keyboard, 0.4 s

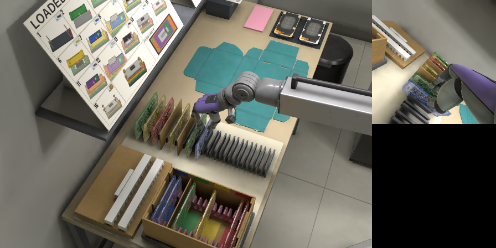R 54 1082 879, 0 100 -1, -93 0 36, 17, tips 15 31 122, 23 63 123, 6 63 123, -9 32 78, -18 32 70. Base. Camera 1205, 0 77 63, 100 0 0

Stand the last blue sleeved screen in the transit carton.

> d4 f3 w12 x1
